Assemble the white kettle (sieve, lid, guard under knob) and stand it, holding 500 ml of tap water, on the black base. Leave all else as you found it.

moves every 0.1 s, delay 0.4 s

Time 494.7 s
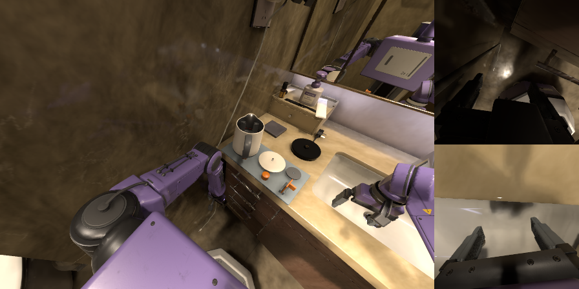C548 R612635288500600500417500556094e613608209 L495738335500600500583500444094e485601321 E534547

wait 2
Le495499503
hold
Le490500506
hold
Le489500506
Le487501507
Le484502508
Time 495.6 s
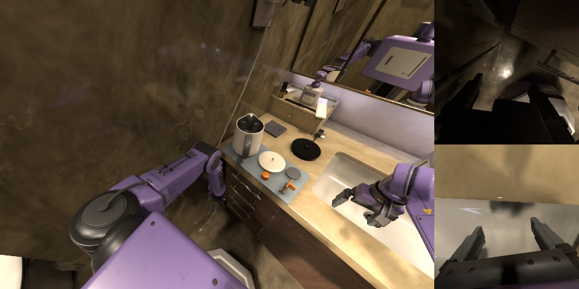C548 R612635288500600500417500556094e613608209 L495738335500600500583500444094e484601322 E534547

Le483502508
Le481503508
L500500500
hold
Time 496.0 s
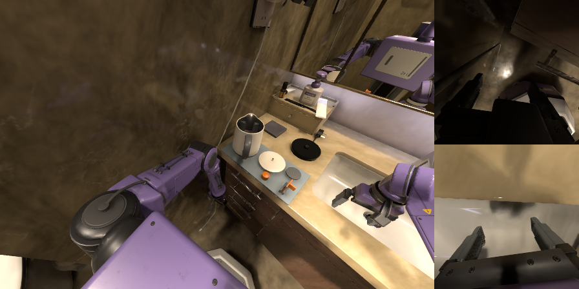C548 R612635288500600500417500556094e613609209 L495738335500600500583500444094e481601324 E534547

hold
hold
hold
L500500499
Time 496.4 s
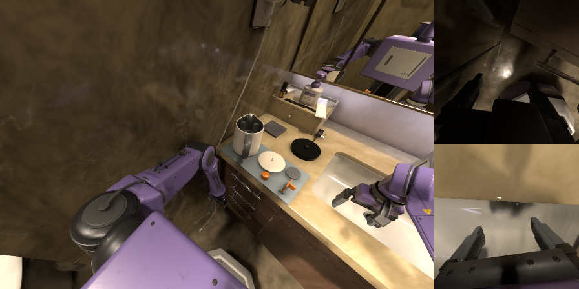C548 R611636288500600500417500556094e613609209 L495738335500600500583500444094e479601325 E534547

L501497495499501501500
L501490486496501502500
L501480473493501504500e510479502
L499469460489501505500e515468501
L493458448486502508500e520459499
L485448441484503510500e520450497
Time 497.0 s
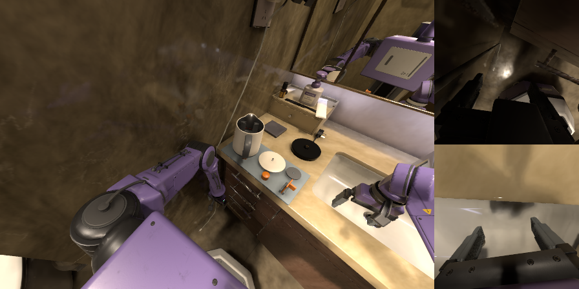C548 R612635288500600500417500556094e613609209 L495738334500600500583500444094e480601324 E534547

L476441436482502512500e520446494
Re500500500 L468436436482501513500e518444491
L462435438483500513500e515446488
L461437445485499512500e512450486
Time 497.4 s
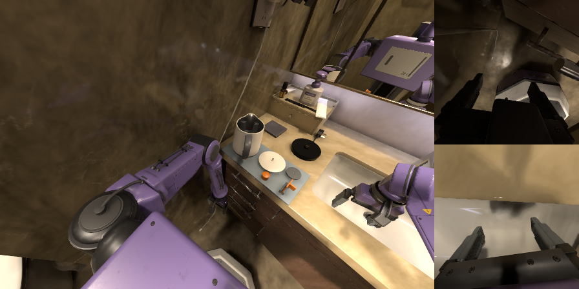C548 R612636288500600500417500556094e613608209 L495729323495599490582499443094e484592325 E534547

L463444453487498510500e509457486
L470455464490497508500e507467487
L479470476493498506500
L488484487
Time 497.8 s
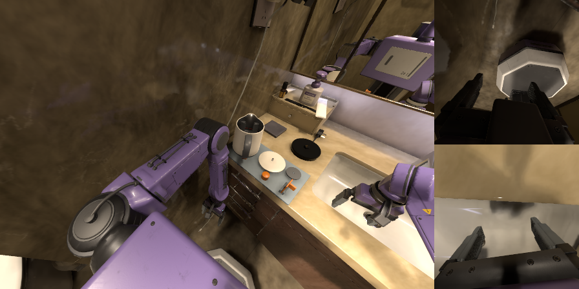C548 R612635288500600500417500556094e613608209 L486709303481594472581498442094e491574322 E534547

hold
hold
hold
hold
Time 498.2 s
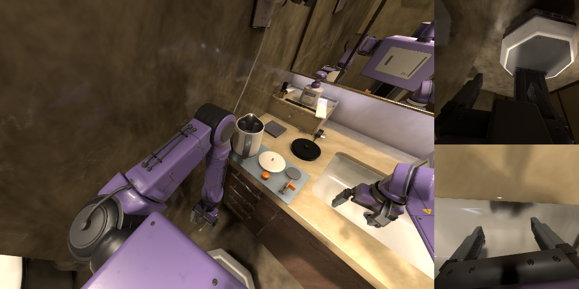C548 R612636288500600500417500556094e613609209 L475693289473588460583500444094e493561318 E534547

R500497500 L500497500
R500492500e500492500 L500492500e500492500
R500484500e500484500 L500484500e500484500
R500476500e500476500 L500476500e500477500
R499470500e501471501 L500470500e499470499
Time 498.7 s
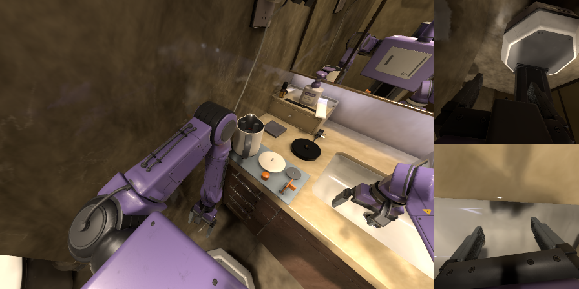C548 R612636288500600500417500556094e613609209 L474691288472587459583500444094e493560317 E534547

R500468500e501471501 L500468500e499469499
R500468500e501471501 L500469500e499469499
R500472500e500473500 L500473500e500473500
R500472500e500472500 L500472500e500473500
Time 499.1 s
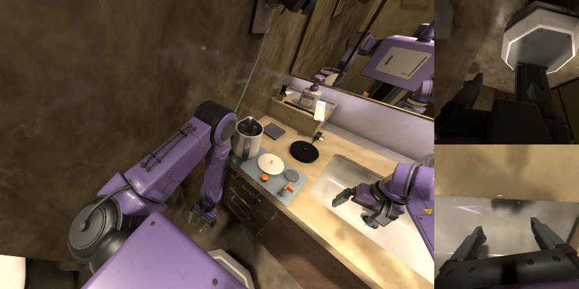C548 R612635288500600500417500556094e613609209 L474691288472587459583500444094e493561317 E534547

R500473500e500472500 L500473500e500473500
R500473500e500473500 L500472500e500472500
R500474500e500474500 L499474499e500474500
R500475500e500475500 L500474500e500475500
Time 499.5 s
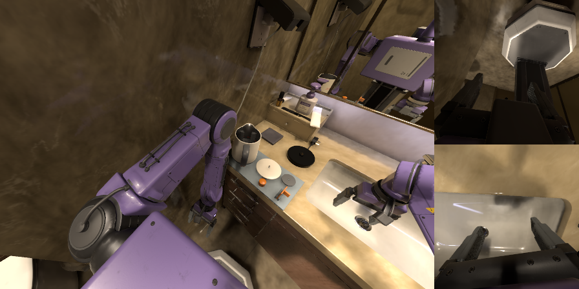C548 R612634288500600500417500556094e613609209 L474689288472587459583500444094e493559317 E534547

R500474500e500474500 L500475500e500475500
R500475500e500475500 L500475500e500475500
R500475500e500475500 L500476500e500476500
R499477500e499477500 L500477500e500477500
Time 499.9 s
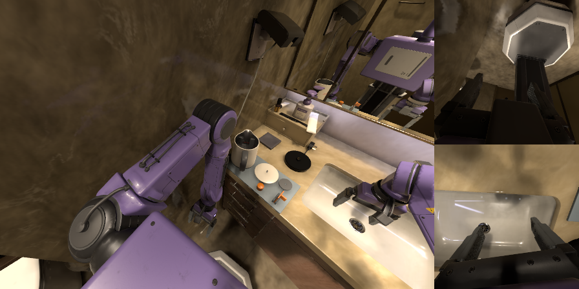C548 R612634288500600500417500556094e613608209 L474689288472587459583500444094e493559317 E534547

R499481500e498478499 L500480500e501481501
R500487500e498484499 L500487500
hold
R500498500
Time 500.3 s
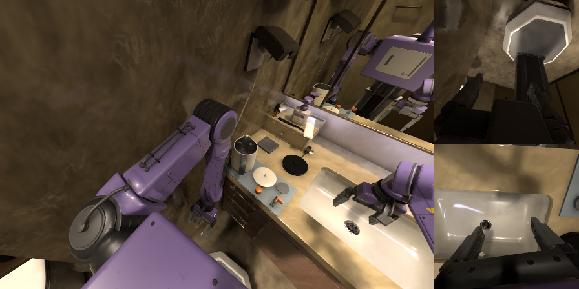C548 R612634288500600500417500556094e614608209 L474689288472587459583500444094e493559317 E534547

L500499500
hold
hold
hold
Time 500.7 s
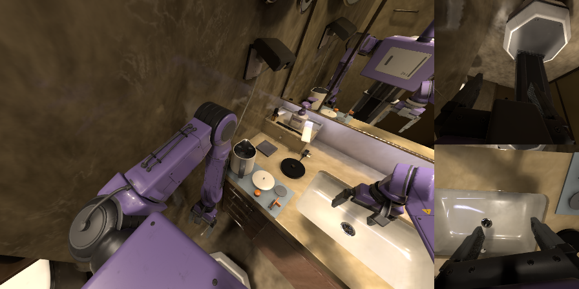C548 R612636288500600500417500556094e613609209 L474692288472587459583500444094e494560317 E534547

hold
L502497502
L506491506500499500500
L513481511500498499500
L521470517500497499500
L528457522500497498500
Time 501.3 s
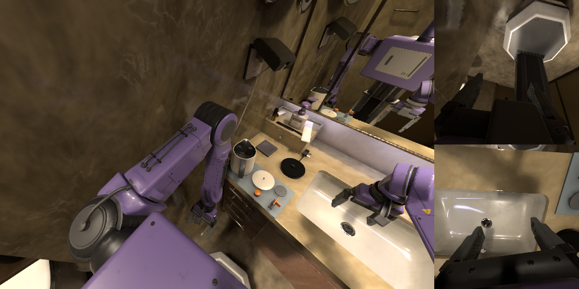C548 R611636288500600500417500556094e613609209 L474691288472587459583500444094e494560317 E534547

L532446526500497498500
L533434527500497498500e476443481
L532425526500498498500e471440476
L528419523501499498500e466440470
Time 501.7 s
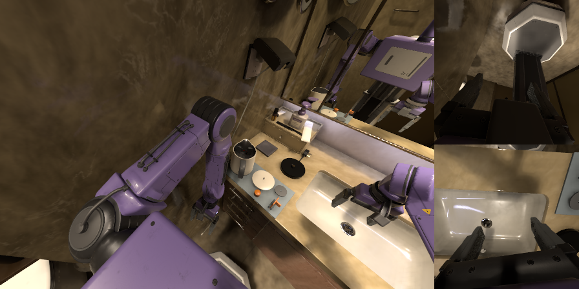C548 R611636288500600500417500556094e613609209 L477686291473587458584499445094e492555316 E534547

L524416519501501498500e465443464
L517416514502502499500e463449461
L512420510502502500500e463456460
L506428505503502500500e465464462
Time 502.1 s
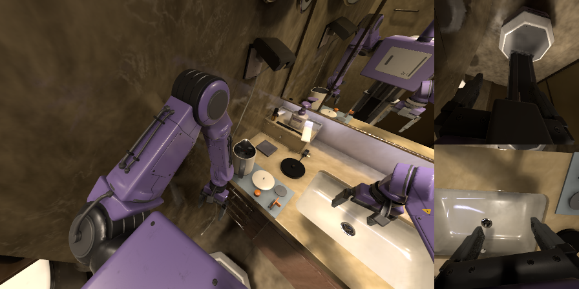C548 R611636288500600500417500556094e613609209 L488666300477588458585498448094e486536310 E534547

L502439503503503500500e469472466
L499451500503503501500e475480471
L498465500
L498480500
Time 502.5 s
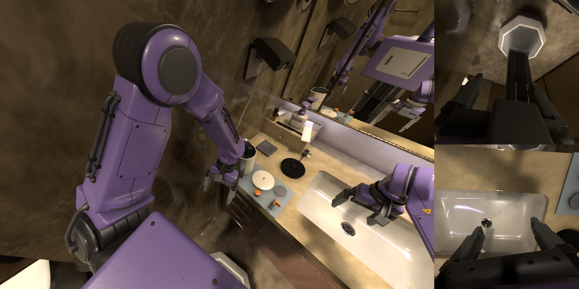C548 R611636288500600500417500556094e613608209 L495639305478589461585497447094e474518298 E534547

L499491500
hold
hold
hold
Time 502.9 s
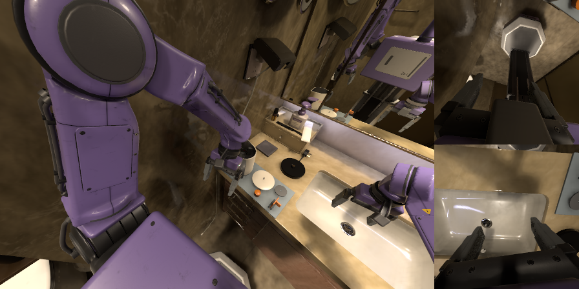C548 R612635288500600500417500556094e613609209 L495621306477591465583500444094e465510287 E534547

E499500
E488499
E465496
E434493
E401489
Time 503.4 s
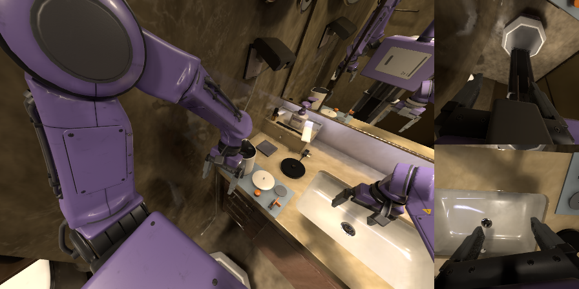C548 R611635288500600500417500556094e613608209 L495619306476590465583500444094e463510286 E534547

E372486
E350484
E337483
E333483
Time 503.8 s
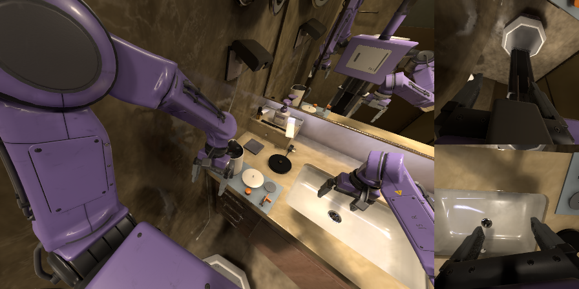C547 R600636305500600500410500543094e614609227 L483619305482590461591500458094e454510280 E525546

E339483
E354484
E377487
E408490
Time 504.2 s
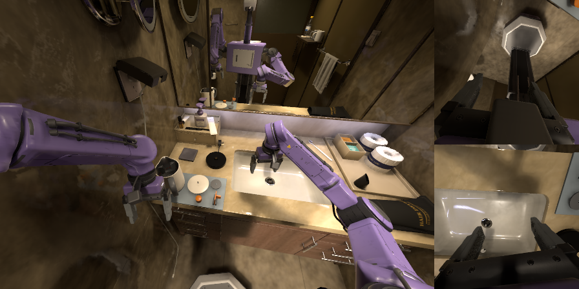C543 R536637350500600500401500484094e592610294 L440621283507590458599500517094e430512247 E491543

E443494
hold
hold
hold
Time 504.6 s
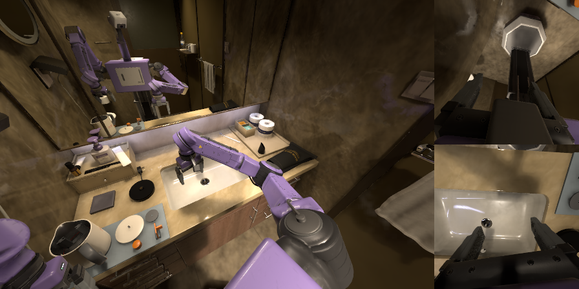C539 R458639351500600500428500431094e536612336 L416622241530590469572500569094e429513206 E456539

hold
hold
hold
hold
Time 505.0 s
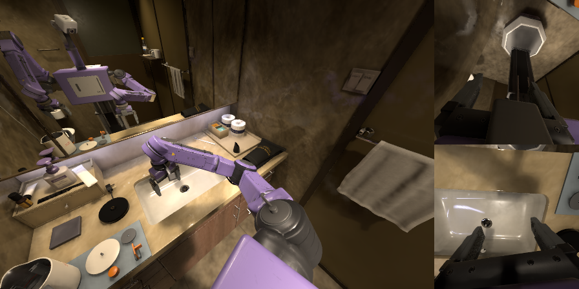C538 R441639345500600500438500421094e520613341 L415623230534590474561500579094e432514197 E448538

R499499499501498500500
R494495496503492501500
R486490492506483503500
R478483486509472505500e488486504
R470477479514461506500e485479506
R464472471518451506500e482472507
R461469463522442505500e479467507 L500500500
R461468455525434504500e478462506
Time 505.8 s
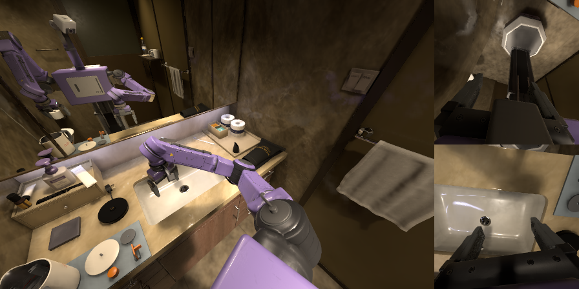C538 R439638343499600503445501417094e518612341 L415623230534590474561500579094e432514196 E448538

R463470448529429501500e478456505
R469474443532425499500e480451503
R477481441534424495500e482445501
R487490442535424492500e487443499 Le500500499
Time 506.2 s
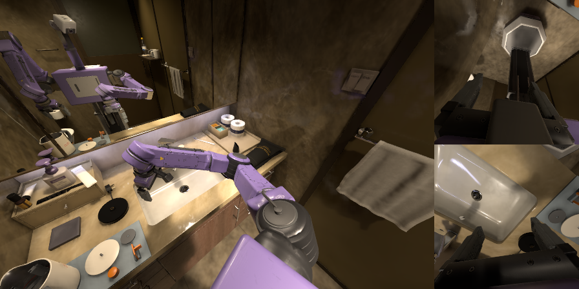C538 R428630335487598518492517402094e513604343 L415623230534590474561500579094e432514197 E448538

R497499447535427488500e492442497
R507508454534431486500e496444494
R516515463532437484500e501443492
R523519474529444483500e504448490
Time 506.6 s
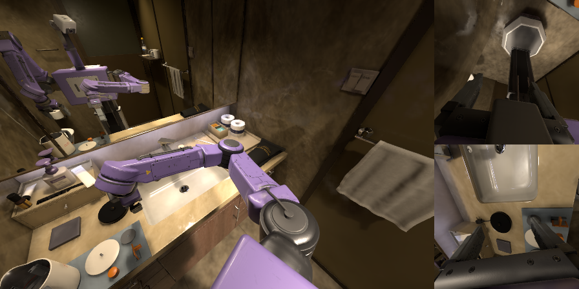C538 R417621317466589531564547439094e505588344 L415623230534590474561500579094e432514197 E448538

R527521483526452483500e506452489
R528520491522459483500e508458489
R527518497517467485500e509464489
R523515501513475487500e509471491
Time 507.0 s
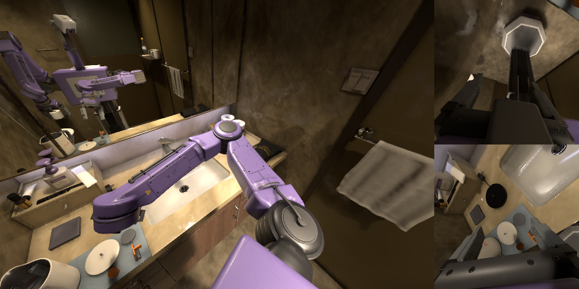C538 R417622301452581532587542525094e503569343 L415623230534590474561500579094e432514197 E448538

R518511502509482491500e507479492
R512507502506489494500
hold
hold
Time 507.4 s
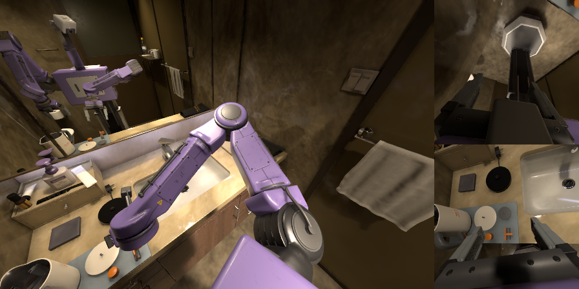C538 R426629297451582530566512574094e505554339 L415623230534590474561500579094e432514197 E448538

R500500500
hold
hold
E507501
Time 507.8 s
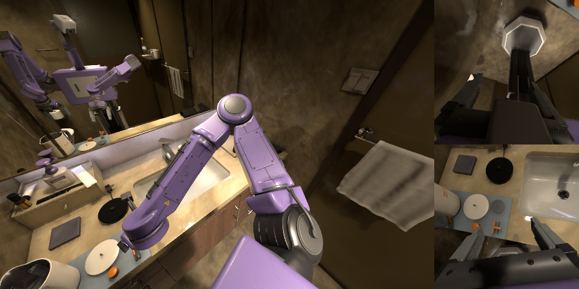C538 R431632297454584529553500585094e507548337 L415623230534590474561500579094e432514197 E448538

E529503
E561505
E596508
E624510
E642512
E645512
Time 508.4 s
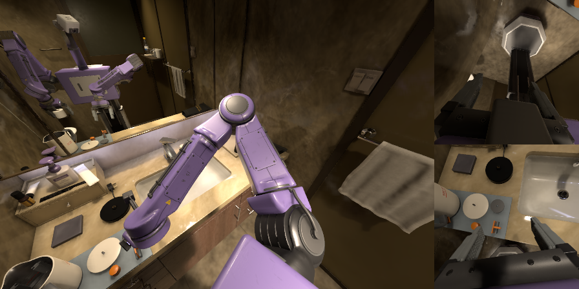C539 R433632299455584530555500583094e510548336 L415623232533590473563500577094e432514198 E450538

E634512
E610509
E575506
hold
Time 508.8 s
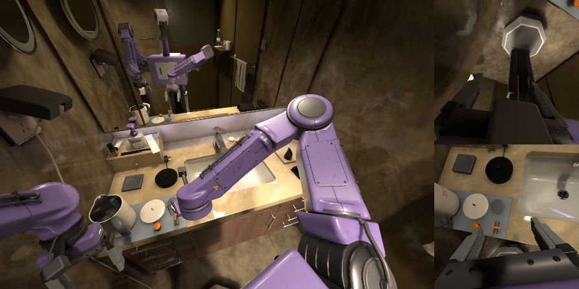C541 R471631318472584547586500551094e557547319 L426622266518590461590500543094e427513228 E475540

hold
hold
hold
hold
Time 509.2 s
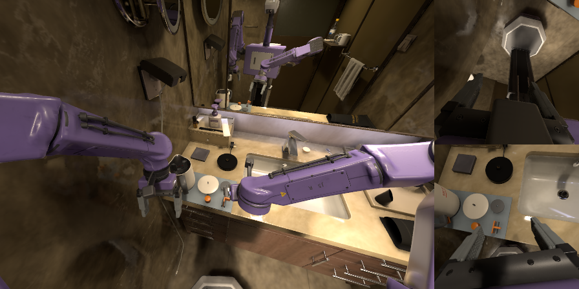C543 R519630319498584554600500504094e595546279 L454621294498590457600500494094e437512261 E503543

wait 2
B500500498
B500500493
B500500486
B500500479
B500500473
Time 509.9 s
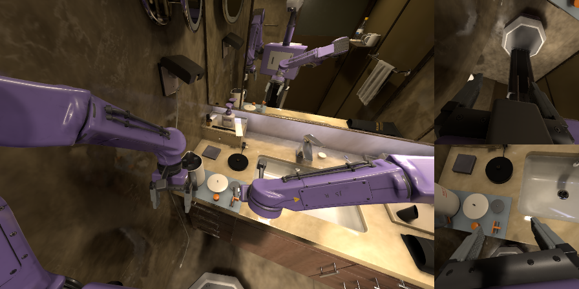C543 R525630317501584555600500498094e598546272 L459620296495590458599500488094e439512264 E507543

B500500466
R501500499 B500500459
L501500500 B500500453
B500500447
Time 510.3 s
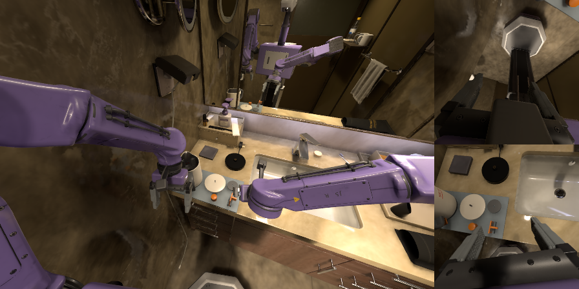C543 R525630317501584555600500498094e598546272 L459621296495590458599500488094e439512264 E507543

B500500442
L501500500500501500500 B500500437
B500500432
B500500427
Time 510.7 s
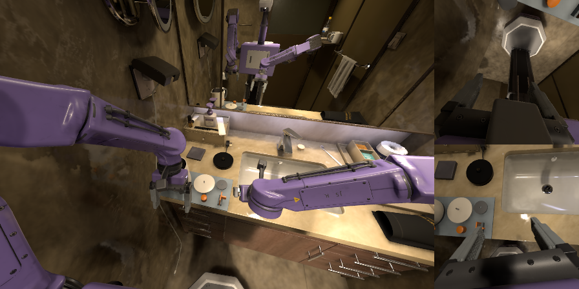C543 R525630317501584554600500498094e598546272 L459621296495590458599500488094e439512264 E507543

R501500500 B500500423
B500500420
B500500417
L500499500 B500500414
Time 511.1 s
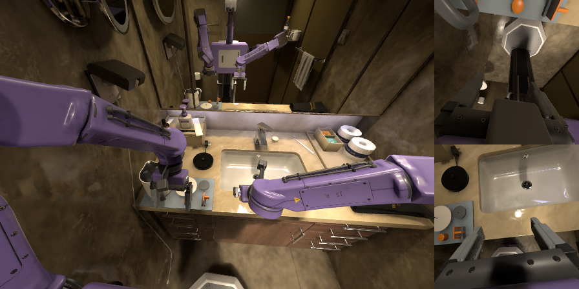C543 R525630317501584554600500498094e598546272 L459621297495590458599500487094e439512264 E507543

B500500412
B500500410
B500500409
B500500409
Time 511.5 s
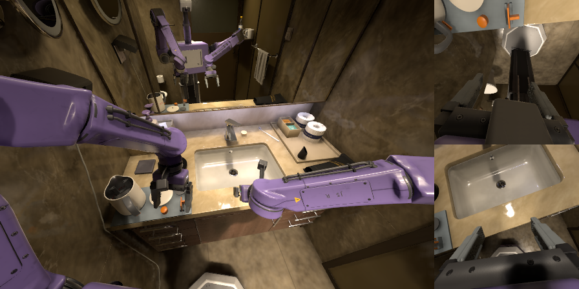C543 R525630317501584554600500498094e598546272 L459621297495590458599500487094e439512264 E507543

B500500409
R500499499 B500500409
B500500410
B500500412
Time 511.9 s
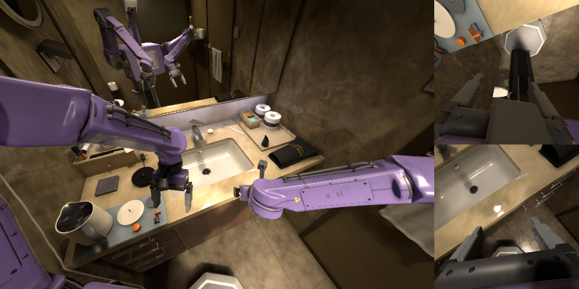C543 R525630317501584554600500498094e598546272 L459620297495590458599500487094e439512264 E507543

B500500415
B500500418
B500500421
B500500424
